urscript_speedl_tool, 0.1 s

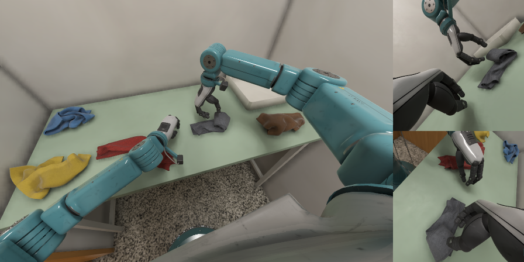R 68 424 428, 53 85 0, -85 53 0, 36, tips 15 21 124, 21 72 125, 4 72 125. L -85 457 364, 9 87 49, -16 50 -85, 8, tips 15 -35 124, 21 -58 125, 4 -58 125. Base. Head -22 52. Camera 1305, 0 79 62, 100 0 0

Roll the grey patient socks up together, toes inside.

speedl(in_tool([0.000, 0.025, 0.018, 0.54, 0.03, -0.01]), a=5) # right
rq_move(159) # right
set_thumb([0.000, 0.000, 0.000]) # right
set_index([0.000, 0.000, 0.000]) # right
set_middle([0.000, 0.000, 0.000]) # right
speedl(in_tool([0.000, 0.000, 0.000, 0.00, 0.00, 0.00]), a=5) # left
rq_move(235) # left
set_thumb([0.000, 0.000, 0.000]) # left
set_index([0.000, 0.000, 0.000]) # left
set_middle([0.000, 0.000, 0.000]) # left
set_base([0.000, 0.000, 0.00])
set_head([0.00, 0.00])
